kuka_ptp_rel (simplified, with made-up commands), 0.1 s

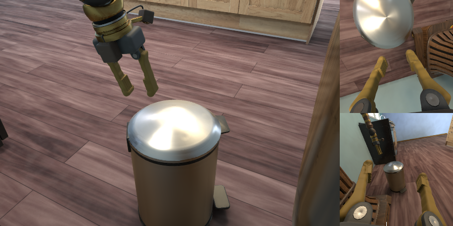R joints 86 30 32 82 49 -65 46, 433 -84 651, -3 100 -7, 91 0 -41, 100. L joints 136 67 -30 112 6 -4 109, 223 476 538, 14 -22 -96, 4 -97 23, 45. Torso joints 203. Camera -196 174 848, 70 39 -59, 47 -88 -2

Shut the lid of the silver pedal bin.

L: PTP_REL {A1 3.19, A2 -1.73, A3 -3.01, A4 1.04, A5 0.67, A6 -1.33, A7 -0.33}
L: GRIP(74.1)
